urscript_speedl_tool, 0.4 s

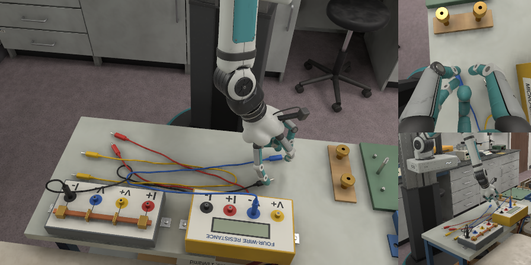R 200 688 547, 50 87 -5, -81 44 -39, 70, tips 0 -26 146, 25 -8 147, 48 66 146, 12 -17 93, -18 -6 147. Base. Camera 739, 0 75 66, 100 -1 0

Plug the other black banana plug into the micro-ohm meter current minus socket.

speedl(in_tool([0.059, 0.068, -0.030, -0.05, 0.08, -0.06]), a=5)
rq_move(142)
set_thumb([0.000, 0.000, 0.000])
set_index([0.000, 0.000, 0.000])
set_middle([0.000, 0.000, 0.000])
set_ring([0.000, 0.000, 0.000])
set_little([0.000, 0.000, 0.000])
set_base([0.000, 0.000, 0.000])
